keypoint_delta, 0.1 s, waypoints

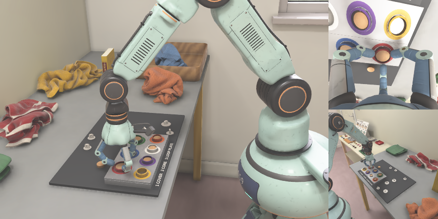R -141 589 850, 0 100 0, -55 0 -84, 39, tips 0 -29 132, 23 13 132, -23 14 132. Base. Camera 633, -1 44 90, 100 3 0

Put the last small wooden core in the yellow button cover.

R491490505500500504496500496t500501500i500500500m500500500 B501499500
